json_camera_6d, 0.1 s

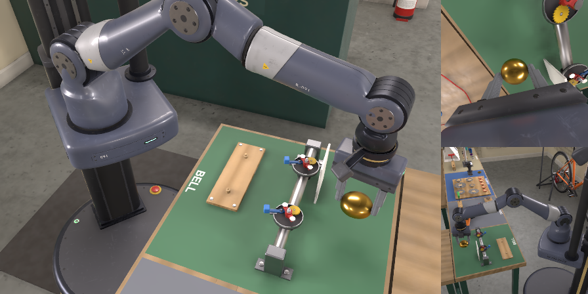R 257 100 772, 3 73 68, -84 -35 42, 57. Base. Camera 1537, -3 -73 -68
{"arm": {"position": [0.257, 0.100, 0.772], "rotation": [-0.546, 0.582, -0.603, -0.837, -0.351, 0.419], "gripper": 0.057}, "base": [0.000, 0.000, 0.000]}

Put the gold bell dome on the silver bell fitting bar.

{"arm": {"position": [0.226, 0.079, 0.758], "rotation": [-0.334, 0.649, -0.683, -0.942, -0.207, 0.264], "gripper": 0.048}, "base": [0.000, 0.000, 0.000]}
